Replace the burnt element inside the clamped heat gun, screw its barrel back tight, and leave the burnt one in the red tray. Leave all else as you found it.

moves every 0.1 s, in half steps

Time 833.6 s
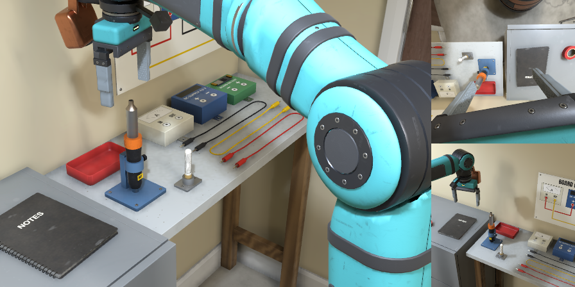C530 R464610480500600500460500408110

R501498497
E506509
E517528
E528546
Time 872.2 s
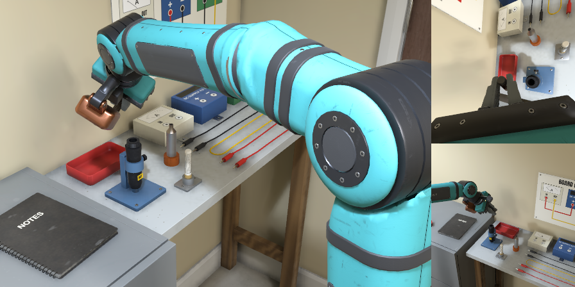C530 R454634518482577561581546465015

R474532520476600560500
R473534521478602561500
R473534522481604560500
R473534521485606559500
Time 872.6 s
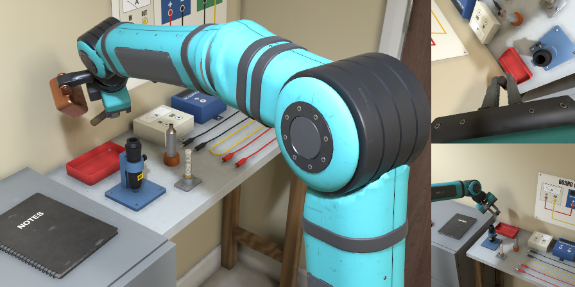C530 R449640521491581558527559424015

R472532520486608559500
R471534521489610559500
R472534523492612559500
R472536524495614556500
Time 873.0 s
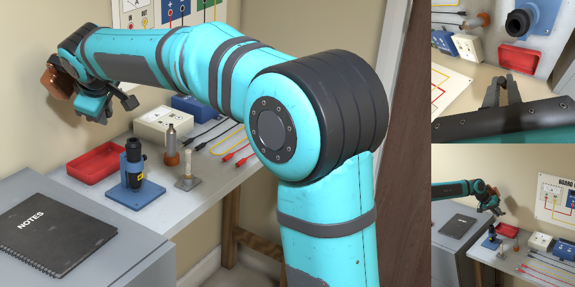C530 R444647526499583555456549425015

R472534523498614557500
R471536521501616555500
R472538521503616555500
R472546522507616553500
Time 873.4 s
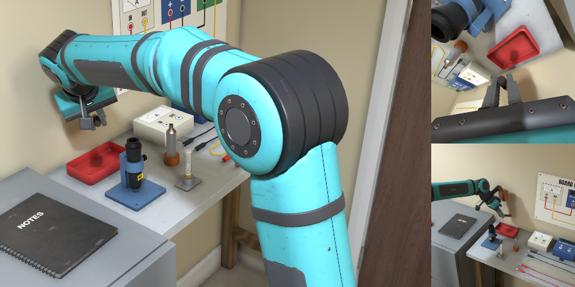C530 R439653530508585552407525474015

R476558520507608548500
R480568516508586537500
R487566509508558524500
R493544503504530511500
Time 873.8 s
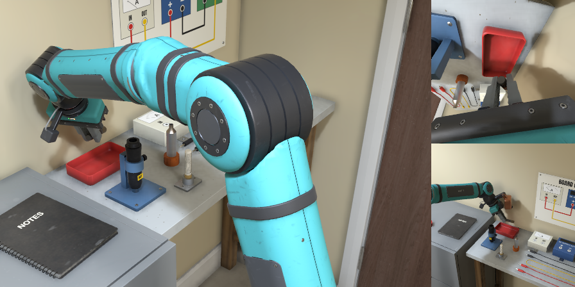C530 R435665533516586549404502527015

R498518499
hold
hold
hold
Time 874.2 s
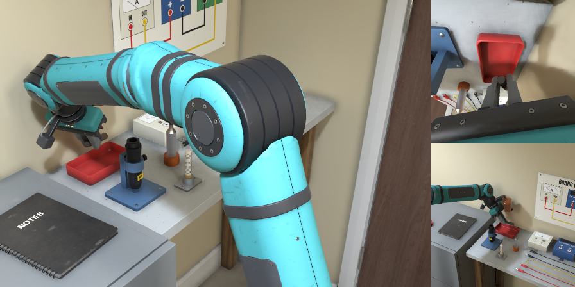C530 R435667533517586549405500532015

R501518497
R503538495
R502552493
R502552493
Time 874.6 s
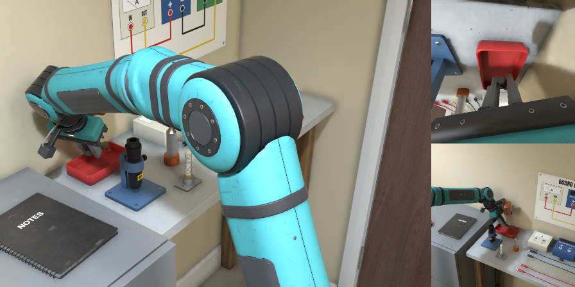C530 R435674533517586549405500532015

R500542494503502501500
R501532496
R501518497
R501506497500500500500
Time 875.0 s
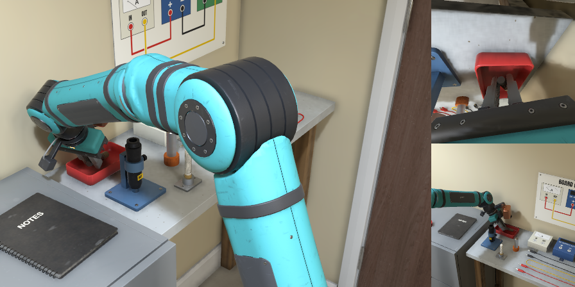C530 R435680533517585550405500533015

hold
hold
hold
R501496497500500500518
hold
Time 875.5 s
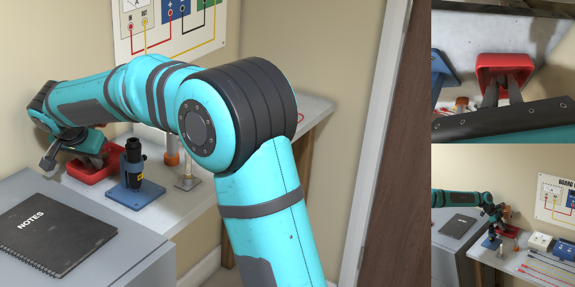C530 R435680532517585549405500532029

hold
hold
R500482500
R500458500
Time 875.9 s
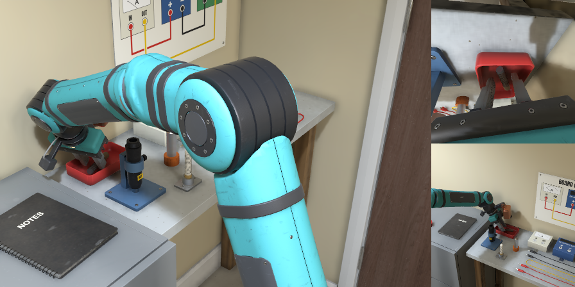C530 R435679532517585549405500532033

R506426498500498500500
R513400495498494501500
R535394490496486499500
R563402486491476499500
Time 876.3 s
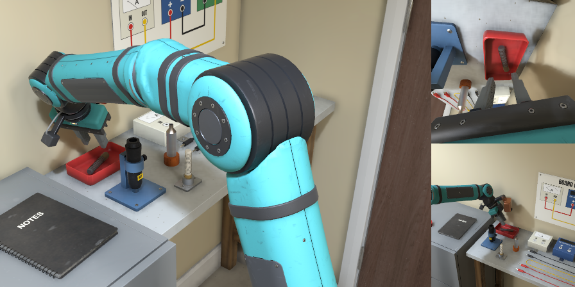C530 R438663532515586549404501528033

R592424480487464498500
R614450476485456498500
R623468474485450499500
R627480472486448500500
